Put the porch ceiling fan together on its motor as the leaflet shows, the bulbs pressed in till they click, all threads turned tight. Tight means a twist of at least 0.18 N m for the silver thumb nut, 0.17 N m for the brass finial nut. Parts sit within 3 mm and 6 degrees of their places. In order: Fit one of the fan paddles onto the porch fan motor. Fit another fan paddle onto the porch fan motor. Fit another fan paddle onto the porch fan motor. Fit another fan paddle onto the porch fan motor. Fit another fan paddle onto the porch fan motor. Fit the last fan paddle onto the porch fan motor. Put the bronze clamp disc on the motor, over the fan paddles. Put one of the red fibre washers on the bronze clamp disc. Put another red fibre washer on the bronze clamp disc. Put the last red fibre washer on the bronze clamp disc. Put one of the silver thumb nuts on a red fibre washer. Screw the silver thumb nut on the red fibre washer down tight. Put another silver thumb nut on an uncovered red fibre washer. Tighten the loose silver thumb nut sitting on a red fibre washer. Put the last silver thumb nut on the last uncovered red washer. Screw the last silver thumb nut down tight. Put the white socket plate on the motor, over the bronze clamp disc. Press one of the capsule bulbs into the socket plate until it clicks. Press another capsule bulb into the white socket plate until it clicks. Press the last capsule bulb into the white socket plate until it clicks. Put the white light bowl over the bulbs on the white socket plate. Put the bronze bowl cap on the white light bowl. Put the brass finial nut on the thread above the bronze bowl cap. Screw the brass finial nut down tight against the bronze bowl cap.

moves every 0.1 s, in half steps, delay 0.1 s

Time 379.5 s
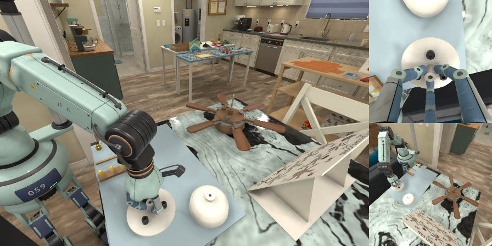C535 R474615312501600500477500403016t500484645i514508646m486508645e398526339

R462408576500444502500m520489487
R464408577500444502500
R462408576500444502500
R462410576500444502500
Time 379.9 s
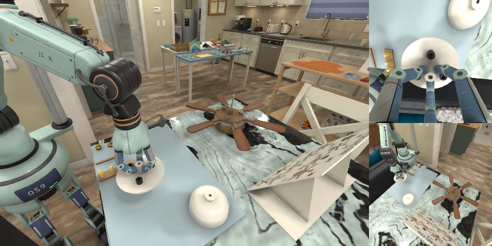C535 R466594329501600500519500402016t500484645i514508646m486508645e386511348

R464408575500444502500
R464408575500444502500
R464408575500442500500
R463412573500444502500
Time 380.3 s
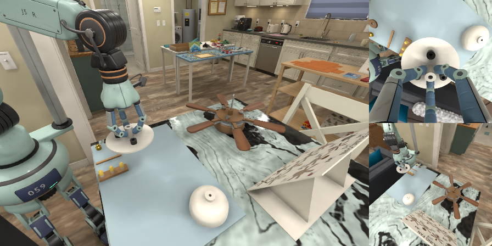C535 R458574345501600499558499419016t500484645i514508646m486508645e373502355

R468424562500454502500
R477442547500464502500
R486468526502480501500
R496490509502494501500
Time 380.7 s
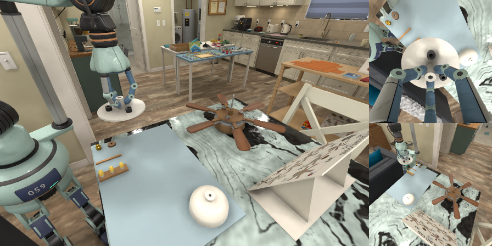C535 R451560357500600499581499441016t500484645i514508646m486508645e365497359

hold
hold
B499500500
B493502498
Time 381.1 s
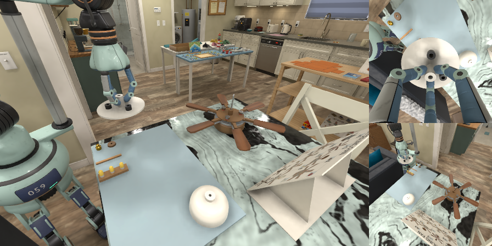C535 R451559358500600500581500442016t500484645i514508646m486508645e365497360

B482506496
B470510493
R494496508 B459513490
B451516488
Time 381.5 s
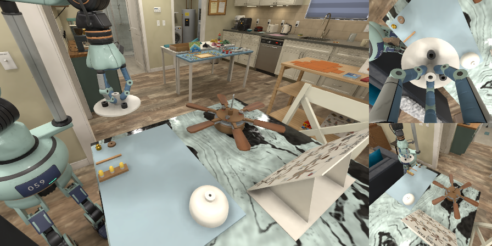C535 R446560363500600501580501441016t500484645i514508646m486508645e360497365

B445518487
B441519486
B441519485
B444519486
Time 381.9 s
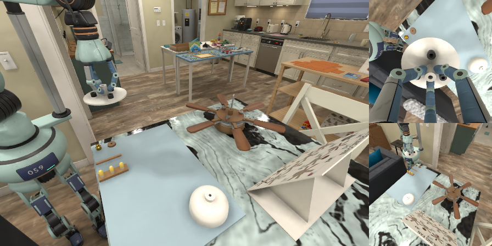C535 R429559380500600500578500437016t500484645i514508646m486508645e345497384

B449517487
B457514490
B465511492
B476508494
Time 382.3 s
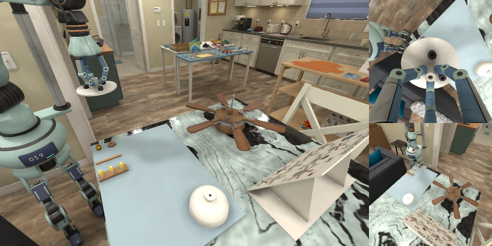C535 R416559395500600500576500434016t500484645i514508646m486507645e332497403

B489504497
B498502499
B500505498
Ri480486486 B498510496
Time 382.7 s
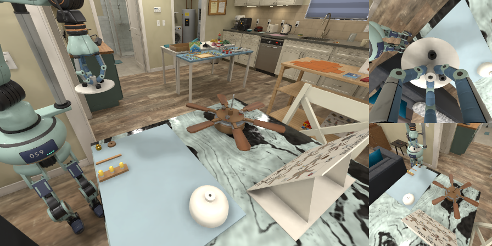C535 R414559397500600500575500434016t500484645i514508646m486507645e328497409

B496515494
B494519493
B493523491
B493526490
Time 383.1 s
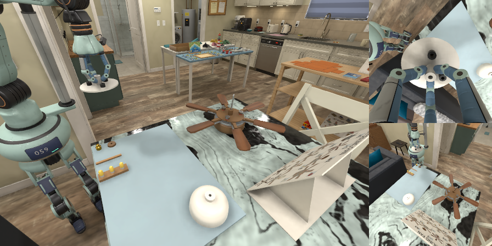C535 R417559402500600500574500432016t500484645i514508646m486507645e331497413

B492529488
B491532487
B491534487
B491536486
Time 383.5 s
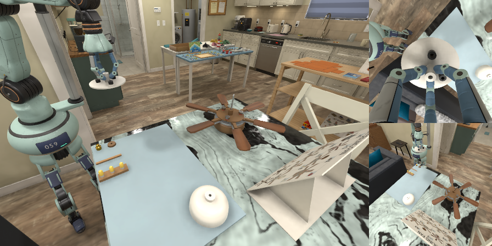C535 R422559410500600500571500430016t500484645i514508646m486507645e336497424

B491537486
B491537485
B491536486
B491536486
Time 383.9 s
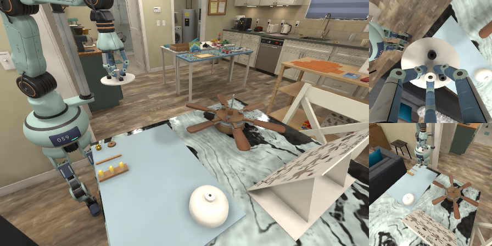C535 R430559420500600500568500427016t500484645i514508646m486507645e344497437

B491534487
B492532487
B492530488
B493527489
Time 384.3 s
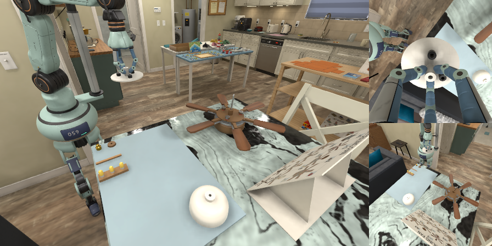C535 R437559428500600500565500424016t500484645i514508646m486507645e352497449

B494523491
B495519493
B496514495
B498510496
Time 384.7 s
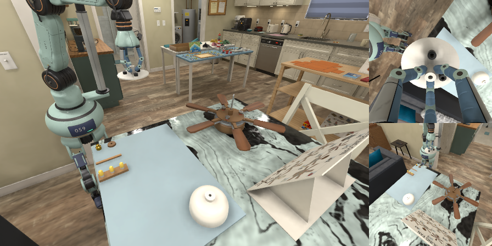C535 R442559433500600500563500422016t500484645i514508646m486507645e358497457

B499506497
hold
B500502500
B501505499
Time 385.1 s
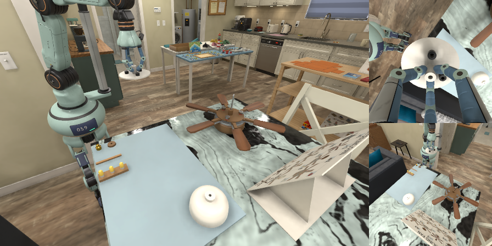C535 R443559434500600500562500422016t500484645i514508646m486507645e360497460

B502509498
B503513497
B504516497
B505518496
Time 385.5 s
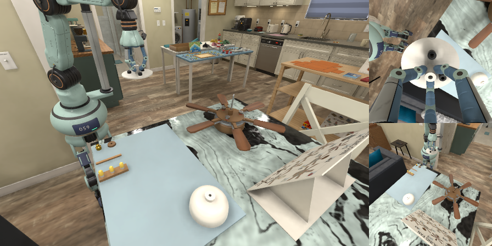C535 R446559435500600500562500421016t500484645i514508646m486507645e363497461

B505520496
B506523495
B507525494
B507528494
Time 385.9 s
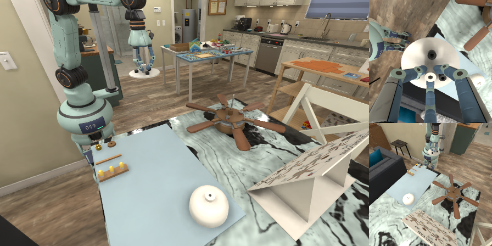C535 R454559438500600500561500421016t500484645i514508646m486507645e371497464

B507530494
B508532493
B509534492
B509535492
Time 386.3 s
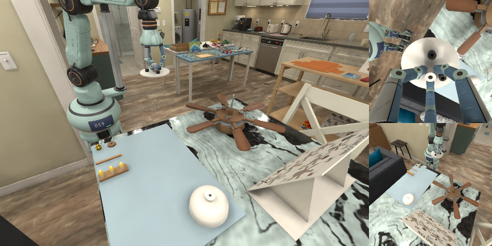C535 R466559441500600500559500419016t500484645i514508646m486507645e383497469

B510536492
B510537492
B510538492
B510539492
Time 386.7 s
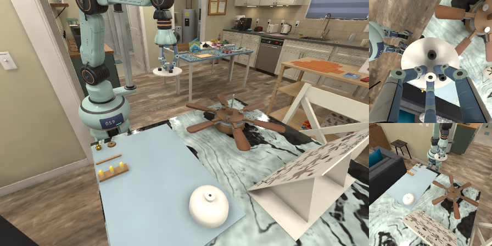C535 R481559444500600500557500418016t500484645i514508646m486507645e398497475

B510539492
B510538492
B510538491
B510538491
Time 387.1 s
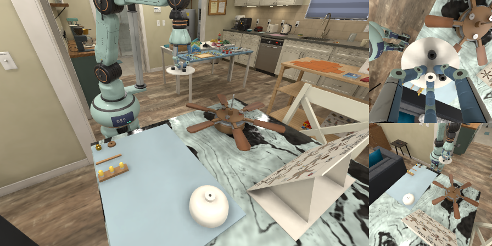C535 R496559448500600500555500416016t500484645i514508646m486507645e414497480

B510538492
B509537492
B509535492
B509534493
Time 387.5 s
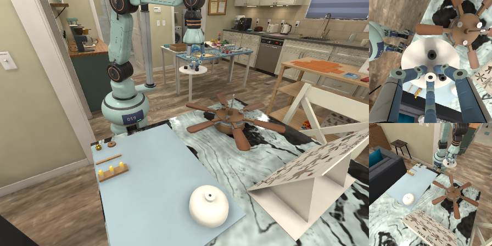C535 R511559451500600500553500415016t500484645i514508646m486507645e430497485

B508533493
B508531493
B507528494
B507526495
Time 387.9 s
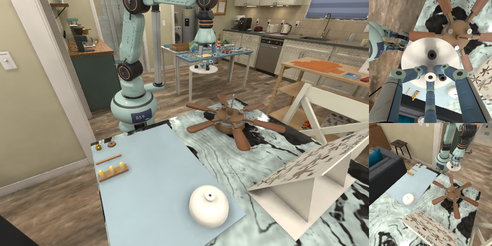C535 R524559454500600500551500414016t500484645i514508646m486507645e444497490

B506523495
B505521495
B505518496
B504515497
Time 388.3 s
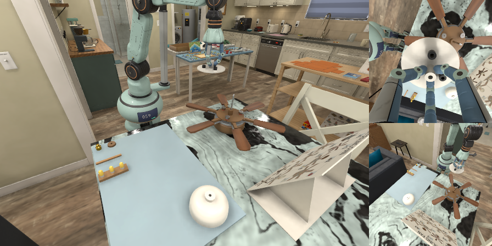C535 R533559455500600500550500413016t500484645i514508646m486507645e454497492

B503513497
B502510497
B502507498
hold
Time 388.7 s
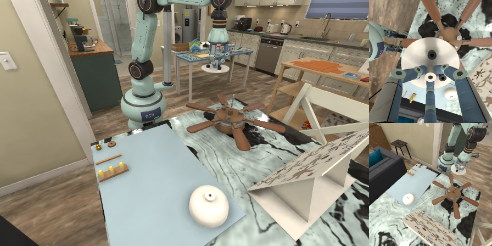C535 R538559456500600500549500413016t500484645i514508646m486507645e460497494

Rt500517491m520490488
hold
hold
hold
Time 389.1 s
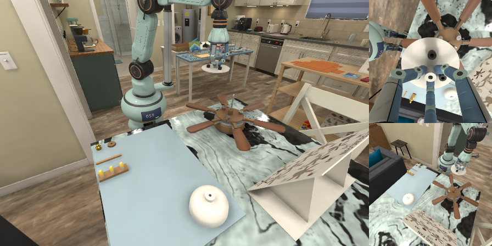C535 R538559455500600500549500413016t500484645i514508646m486508645e460497494

hold
hold
hold
R493538498
R487576497500498500500
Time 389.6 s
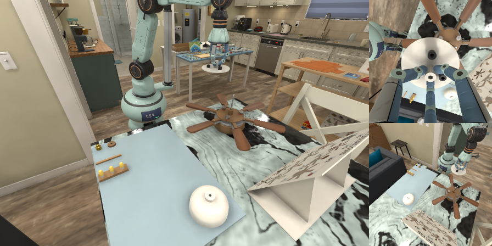C535 R538559455500600500549500413016t500484645i514508646m486508645e460497494

R484588496
R486582495
R489576499
R494566500
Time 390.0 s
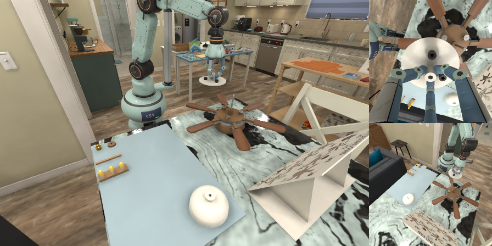C535 R535577455500600500550501413016t500484645i514508646m486508645e460497493

R496538499
hold
hold
R500498500500498500500
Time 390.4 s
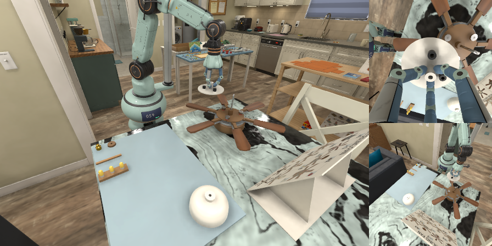C535 R534586454500600500550500413016t500484645i514508646m486508645e461498493

hold
hold
R517500496
R535500491500498498500
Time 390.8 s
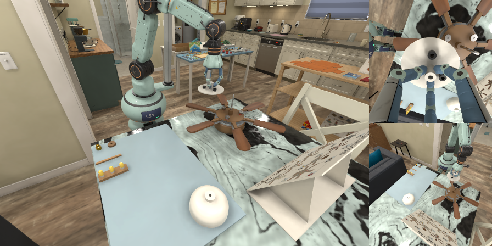C535 R534586454500600500551500414016t500484645i514508646m486508645e461498493

R552500487500494498500
R564498484500494498500
R568500483500494500500
R566500483502494500500
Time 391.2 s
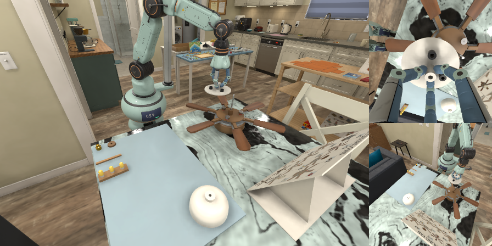C535 R545586452501600500553500415016t500484645i514508646m486508645e469502489

R566500483501494498500
R563500482
R548506486500496498500
R529510493
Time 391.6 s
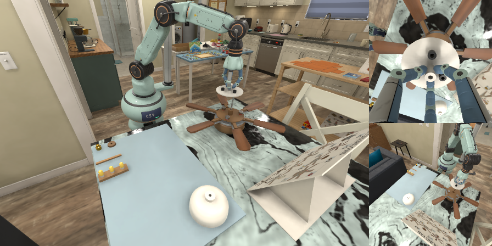C535 R559586448501600501556501417016t500484645i514508646m486508645e482511484

R512506497
hold
R500500500
hold
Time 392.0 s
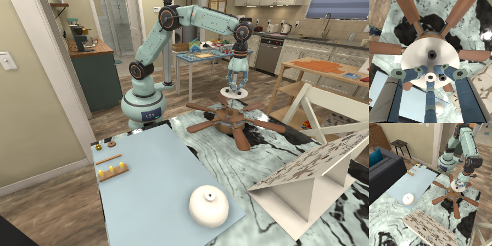C535 R563588447501600501557500418016t500484645i514508646m486508645e485514483

hold
R500504500
R500510500
R500512498
R500508498
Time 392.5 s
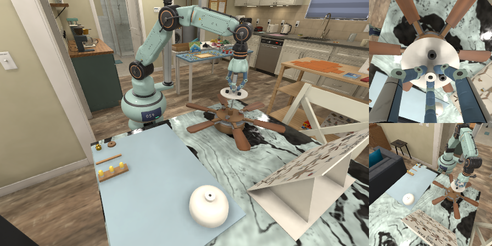C535 R563589447501600501557500418016t500484645i514508646m486508645e485514483

R500508500
R500510500
hold
hold
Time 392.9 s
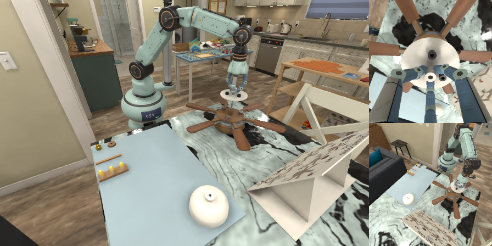C535 R563591446502600501557500418016t500484645i514508646m486508645e485514483

Ri480488487
hold
R500502500
R500514500
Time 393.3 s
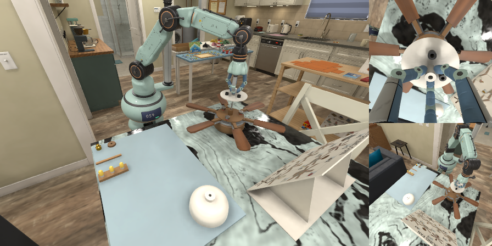C535 R563592446501600501557500418016t500484645i514508646m486508645e485514483

R500530500
R500544500
R500556500
R500560500
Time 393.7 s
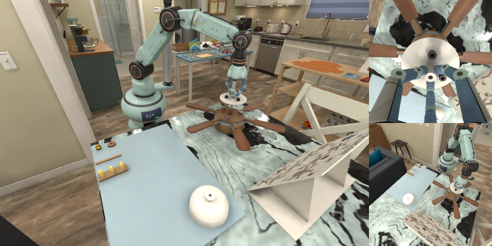C535 R563598446501600501558500418016t500484645i514508646m486508645e486515482

R500558500498498500500
R500544500
R502534501
R500522500
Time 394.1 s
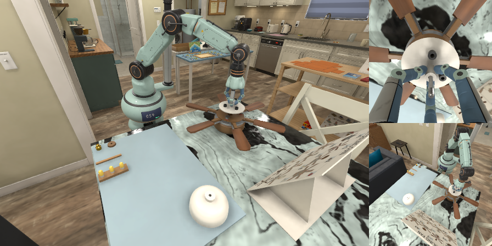C535 R563610446501600501558500419016t500484645i514508646m486508645e489518481

R500512500
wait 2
R500504500t500512493i485489490m515492491
Rt500504498i495496497m505497497
Rt500499500i501501500m499500500
Rt500497500i503502500m498502500
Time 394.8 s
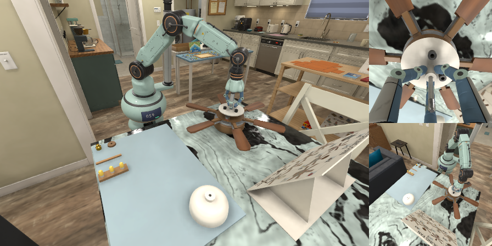C535 R563613446501600500558500419017t500484645i514509646m486508645e490519481

Rt500495500i504502500m496503500
Rt500492501i507504500m493504501
hold
Ri504502501
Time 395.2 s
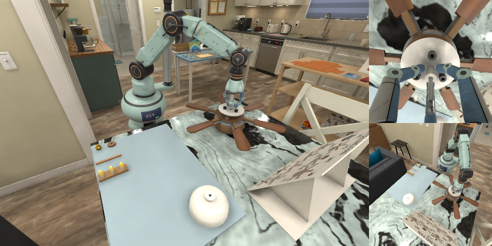C535 R563614446501600500558500419030t500477646i520512646m481511646e490519481

hold
hold
R500488500
R500472500
R500446500
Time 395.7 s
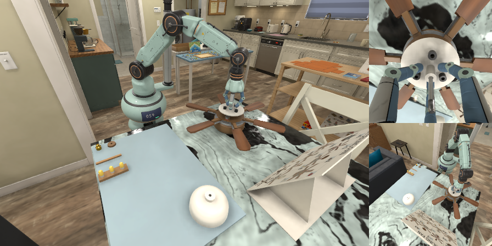C535 R563613446501600500558500419035t500474646i522513647m478513646e490519481

R498422500
R489408497500502502500
R477406489500506502500
R448424476500512502500
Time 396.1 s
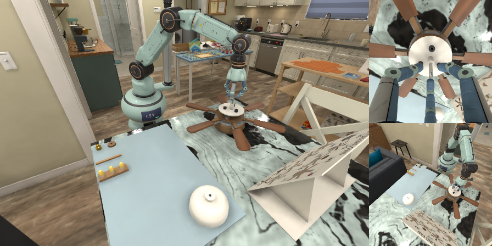C535 R563597446501600500558500418035t500474646i522513647m478513646e486515482

R418442463499518502500
R397460454500522502500
R390472450500524500500
R390478448500524502500
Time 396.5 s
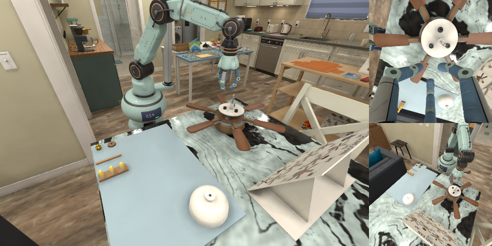C535 R546583439501600500547500412035t500474646i522513647m478513646e473506483

R390480448500524502500
R390480448500524502500
R388478448499524502500
R388480448499524502500
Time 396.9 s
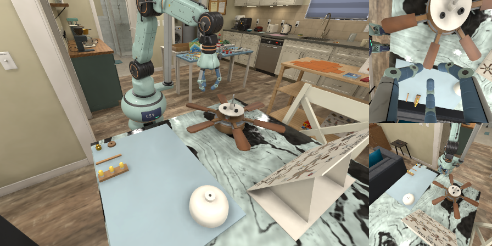C535 R522578427501600501530500405035t500474646i522513647m478513646e459499485

R388480450500524502500
R388480448500524502500
R390480448499524502500
R388480448499524502500
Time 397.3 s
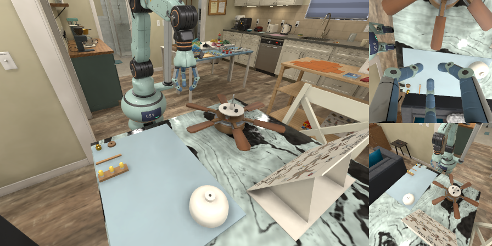C535 R497574417501600501512500401035t500474646i522513647m478513646e449496487

R386478449499524502500
R388478448500524502500
R387480446500524502500
R389482446499524502500
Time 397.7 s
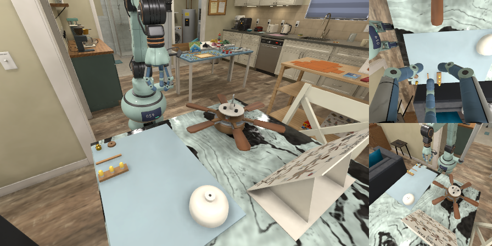C535 R472569406501600501493501400035t500474646i522513647m478513646e444495486

R388480448499524502500
R388480448499524502500
R385480447500524502500
R387480446500524502500
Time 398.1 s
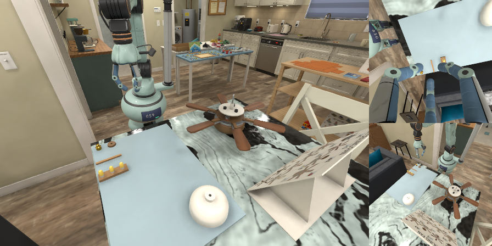C535 R448565395501600500475500403035t500474646i522513647m478513646e439497480

R392482449499522502500
R407484458499520502500
R428488469500516502500
R463494483
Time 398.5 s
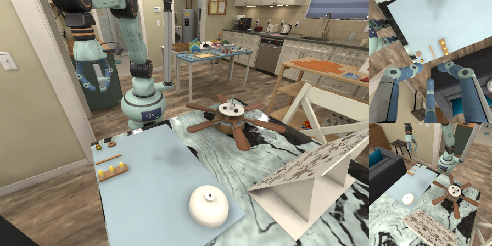C535 R424560384501600500459501409035t500474646i522513647m478513646e433502470

R490498494
R500500500
hold
R500504498t500504501i496498500m504498500
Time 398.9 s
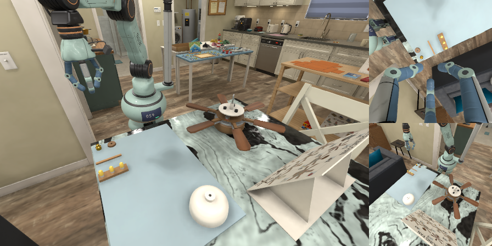C535 R419559382500600501456501410035t500474646i522513647m478513646e431503467

R499526488
R498552476t500504500
R497576464t500506498i491495497m508495497
R497592455t500501500i499499500m501500500
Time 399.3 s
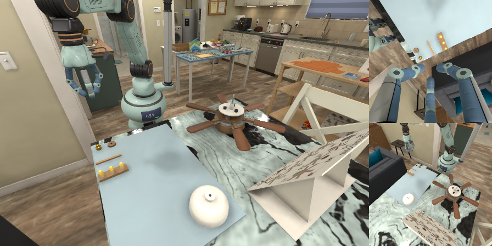C535 R419565379500600501456501410028t500478647i519511647m481511646e430505464

R496598453
R494600452
R494600454
R494600454498502500500
